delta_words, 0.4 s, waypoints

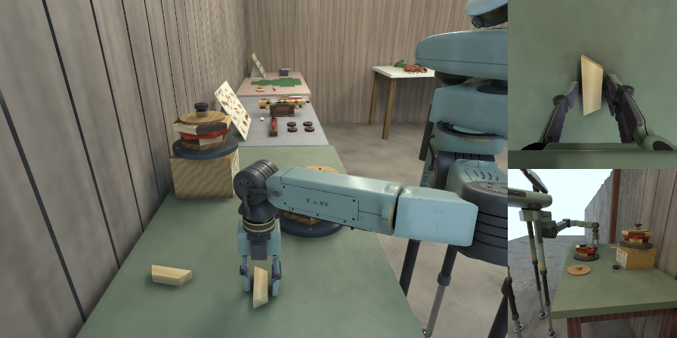R -5 508 515, 0 100 0, 100 0 -3, 47. Base. Camera 531, -2 42 91, 100 4 0

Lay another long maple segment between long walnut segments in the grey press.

R right 0 tipaway 0 close 26
